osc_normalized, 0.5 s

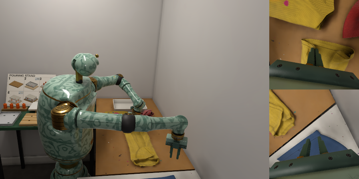R 651 -136 142, 0 0 -100, 98 -21 0, 25. L 383 302 38, -23 -6 -97, 95 19 -24, 2. Base. Camera 441 -1140 878, -3 94 -34, 100 6 7

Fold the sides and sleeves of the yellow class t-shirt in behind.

[0.000, 0.000, 0.000, 0.000, 0.000, 0.000, 0.54, 0.040, 0.021, 0.014, -0.012, 0.038, 0.000, 1.00, 0.000, 0.000, 0.000]
